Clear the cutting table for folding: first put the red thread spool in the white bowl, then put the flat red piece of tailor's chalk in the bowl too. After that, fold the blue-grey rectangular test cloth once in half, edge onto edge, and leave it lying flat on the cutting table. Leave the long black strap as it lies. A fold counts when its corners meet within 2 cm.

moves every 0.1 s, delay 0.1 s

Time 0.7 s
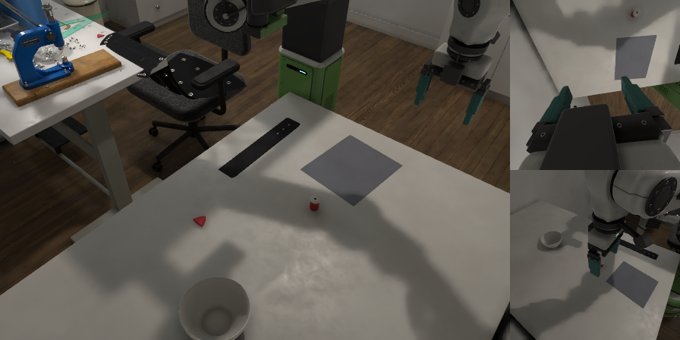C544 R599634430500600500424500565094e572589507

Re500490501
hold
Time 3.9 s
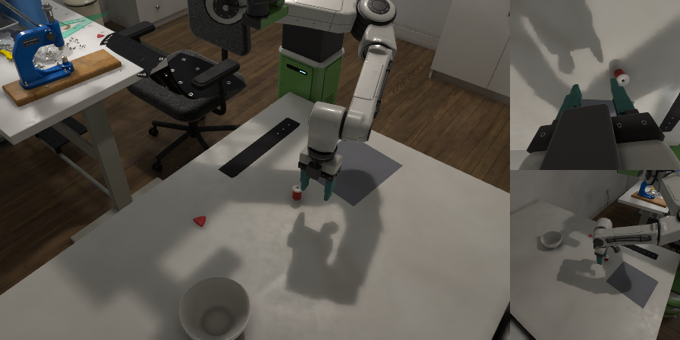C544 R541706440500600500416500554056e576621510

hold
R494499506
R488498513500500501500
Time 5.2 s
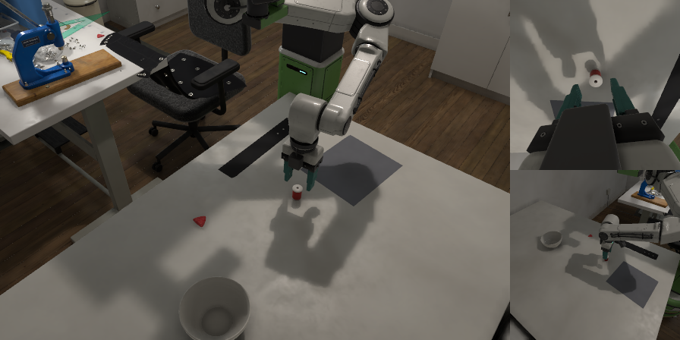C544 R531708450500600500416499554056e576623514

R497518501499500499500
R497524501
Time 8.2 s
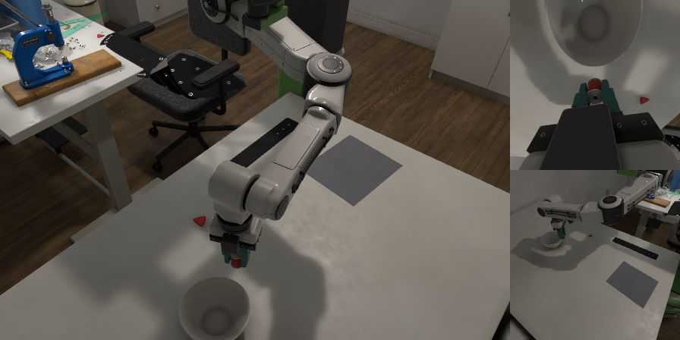C544 R490697378500600501404500526027e539626447

R481502464499497500500
R486506473
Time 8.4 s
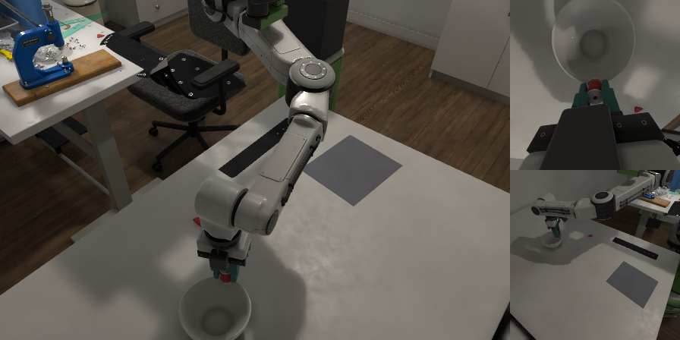C544 R485697370500600501403499524027e530626440

R490509481
R496508490499500499500
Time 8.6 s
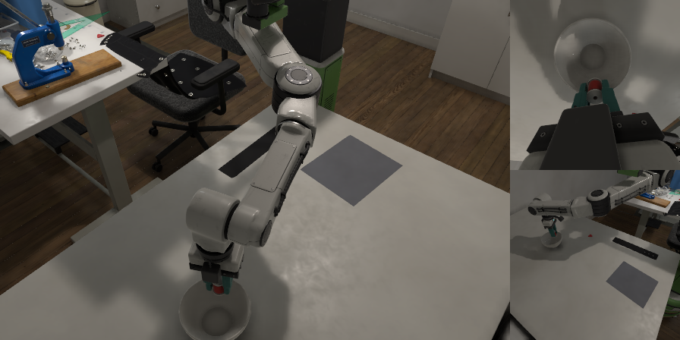C544 R482700364500600501403499522027e520627435

R499506496
hold
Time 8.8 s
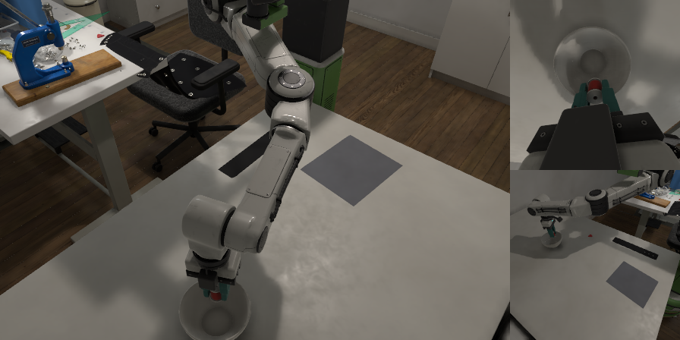C544 R481701363500600500402500522027e519628435

hold
R501500501
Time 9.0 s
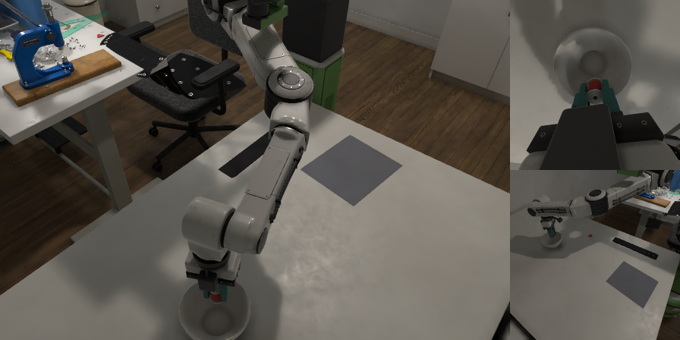C544 R481701363500600500403500522027e518628435

hold
hold
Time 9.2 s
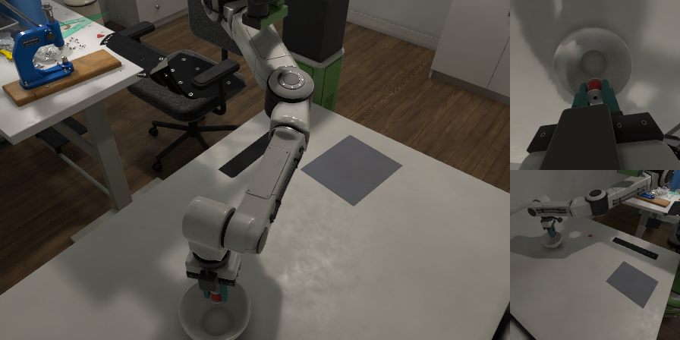C544 R481701363500600500403500522027e519628435

hold
R500509500
R500520500
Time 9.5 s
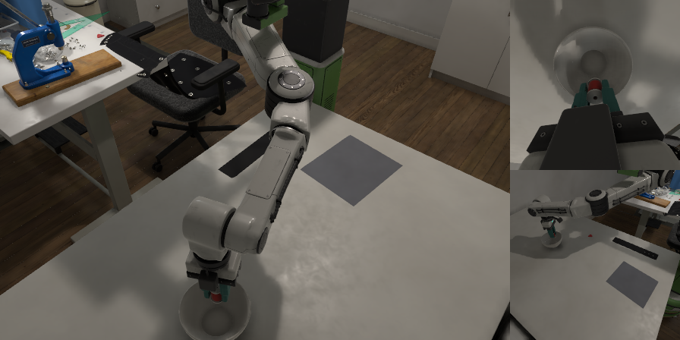C544 R482701363500600500403500522027e519628435

R500527500
R500527499
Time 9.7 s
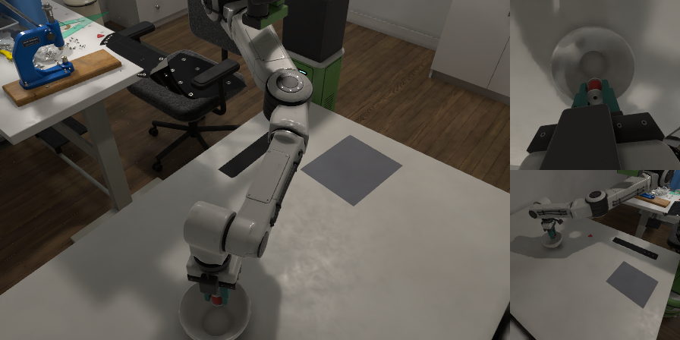C544 R481706363500600500403500522027e517631435

R500524500
R500519500
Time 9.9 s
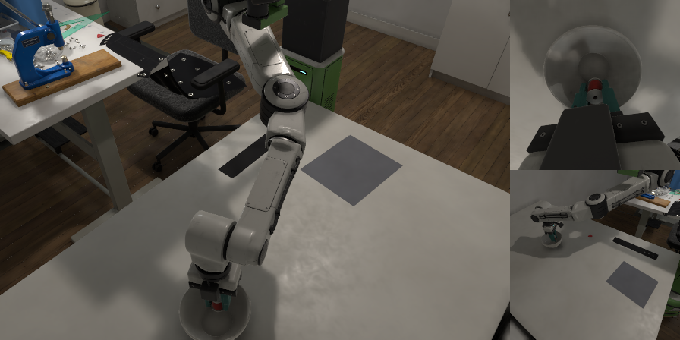C544 R482712363500600500403500522027e516634435

R500512500
R500507500500500501511
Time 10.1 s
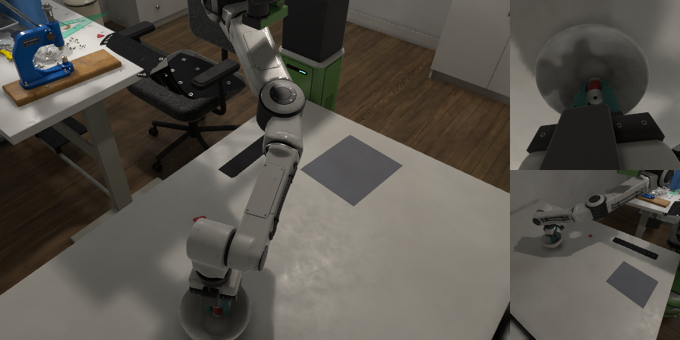C544 R481716363500600500403500522027e514637435

R500503500
hold
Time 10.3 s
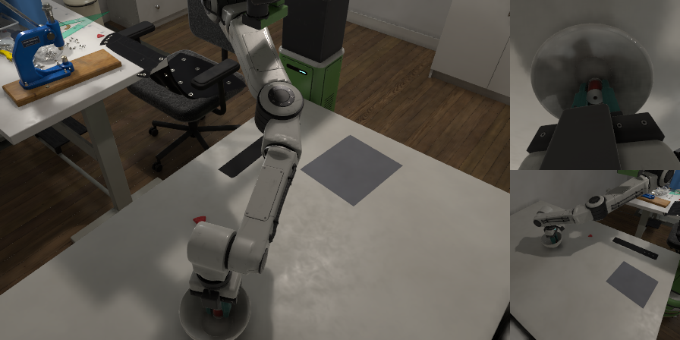C544 R481718363499600500403499522027e514638436

R500500500
hold
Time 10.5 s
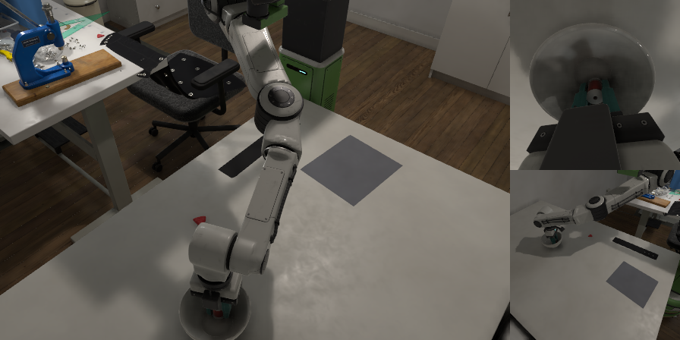C544 R481718363499600500403499522029e513638436

hold
hold
